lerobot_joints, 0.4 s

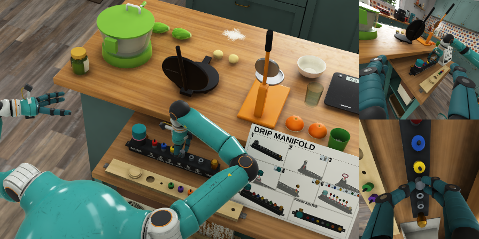R joints 117 57 -67 103 -90 95 -109, 533 -106 872, 12 -2 -99, 99 1 12, 13, tips 0 -16 144, 12 13 146, -12 16 147. L joints 34 49 59 133 -72 80 -81, 406 301 1054, 65 -75 -14, -68 -65 33, 126, tips 0 75 145, 12 -74 147, -12 -74 147. Torso joints 333. Base. Camera -696 -577 2365, 66 26 -71, 40 -92 3
{"right_j1.pos": 116.7, "right_j2.pos": 57.2, "right_j3.pos": -67.5, "right_j4.pos": 102.6, "right_j5.pos": -89.8, "right_j6.pos": 95.5, "right_j7.pos": -108.8, "right_grip.pos": 10, "right_thumb_x.pos": 0.0, "right_thumb_y.pos": -15.7, "right_thumb_z.pos": 144.4, "right_index_x.pos": 11.5, "right_index_y.pos": 12.8, "right_index_z.pos": 146.3, "right_middle_x.pos": -11.5, "right_middle_y.pos": 15.6, "right_middle_z.pos": 146.8, "left_j1.pos": 33.6, "left_j2.pos": 48.9, "left_j3.pos": 59.1, "left_j4.pos": 133.1, "left_j5.pos": -71.5, "left_j6.pos": 80.0, "left_j7.pos": -80.9, "left_grip.pos": 100, "left_thumb_x.pos": 0.0, "left_thumb_y.pos": 75.1, "left_thumb_z.pos": 145.4, "left_index_x.pos": 11.5, "left_index_y.pos": -74.1, "left_index_z.pos": 146.5, "left_middle_x.pos": -11.5, "left_middle_y.pos": -74.1, "left_middle_z.pos": 146.5, "t1.pos": 332.6, "forward.pos": 0.0, "left.pos": 0.0, "turn_left.pos": 0.0}

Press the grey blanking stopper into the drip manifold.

{"right_j1.pos": 119.6, "right_j2.pos": 59.7, "right_j3.pos": -66.3, "right_j4.pos": 108.4, "right_j5.pos": -85.4, "right_j6.pos": 97.6, "right_j7.pos": -104.3, "right_grip.pos": 17, "right_thumb_x.pos": 0.0, "right_thumb_y.pos": -18.4, "right_thumb_z.pos": 144.4, "right_index_x.pos": 11.5, "right_index_y.pos": 19.3, "right_index_z.pos": 146.1, "right_middle_x.pos": -11.5, "right_middle_y.pos": 19.0, "right_middle_z.pos": 146.7, "left_j1.pos": 33.4, "left_j2.pos": 48.5, "left_j3.pos": 59.0, "left_j4.pos": 133.2, "left_j5.pos": -71.6, "left_j6.pos": 80.1, "left_j7.pos": -81.1, "left_grip.pos": 100, "left_thumb_x.pos": 0.0, "left_thumb_y.pos": 75.2, "left_thumb_z.pos": 145.4, "left_index_x.pos": 11.5, "left_index_y.pos": -74.1, "left_index_z.pos": 146.5, "left_middle_x.pos": -11.5, "left_middle_y.pos": -74.1, "left_middle_z.pos": 146.5, "t1.pos": 334.3, "forward.pos": 0.1, "left.pos": 0.0, "turn_left.pos": 0.0}
